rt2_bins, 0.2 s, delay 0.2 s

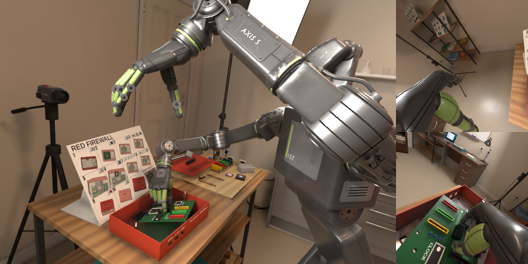R 473 -200 63, -18 19 -97, 42 90 10, 26, tips 15 18 125, 15 76 126, 7 44 75, -10 40 66, -22 39 60. L 578 120 478, 0 0 -100, -100 0 0, 96, tips 15 12 123, 21 -106 124, 4 -106 125, -13 -107 122, -28 -104 102. Base. Camera 610 605 568, -26 -93 -25, -97 24 11

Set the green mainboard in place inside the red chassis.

0 128 128 128 128 128 128 198 128 133 128 128 123 128 128 128 128 128 128 128 128 128 128 128 128 128 128 128 128 0 128 128 128 128 128 128 128 128 128 128 128 128 128 128 128 128 128 128
